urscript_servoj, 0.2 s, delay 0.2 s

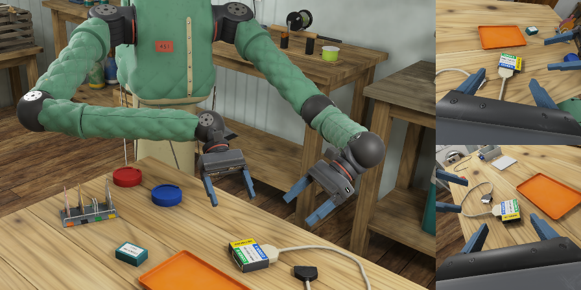R joints 74 29 -80 96 -153 66 67, 964 -6 112, 81 12 -57, 14 -99 0, 90. L joints 66 20 -39 54 -89 81 -63, 1062 128 125, 10 -78 -62, -99 -14 1, 94. Torso joints 593. Camera 2005 -339 777, -87 24 -43, 25 97 4
servoj([1.2973, 0.5019, -1.3928, 1.6790, -2.6692, 1.1544, 1.1675]) # right
rq_move(47) # right
servoj([1.1460, 0.3454, -0.6769, 0.9361, -1.5459, 1.4214, -1.0946]) # left
rq_move(37) # left
set_torso([0.593])

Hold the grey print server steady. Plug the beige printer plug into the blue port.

servoj([1.2961, 0.5038, -1.3928, 1.6815, -2.6701, 1.1549, 1.1682]) # right
servoj([1.1452, 0.3473, -0.6770, 0.9441, -1.5456, 1.4216, -1.0886]) # left
